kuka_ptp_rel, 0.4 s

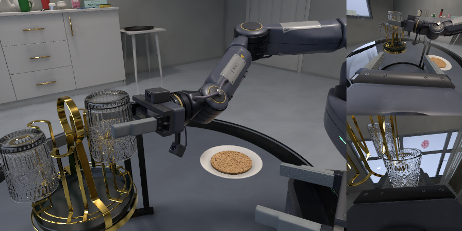R joints -10 95 52 62 145 33 134, 633 312 205, 66 74 11, -75 67 0, 74. L joints 68 39 -2 128 89 80 -7, 363 354 131, 93 -37 -7, -37 -93 -3, 110. Torso joints 176. Camera 432 692 387, 21 -90 -39, -98 -21 -4

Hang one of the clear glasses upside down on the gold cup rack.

R: PTP_REL {A1 1.12, A2 5.52, A3 0.24, A4 -3.40, A5 -7.54, A6 0.37, A7 4.16}
R: GRIP(64.5)
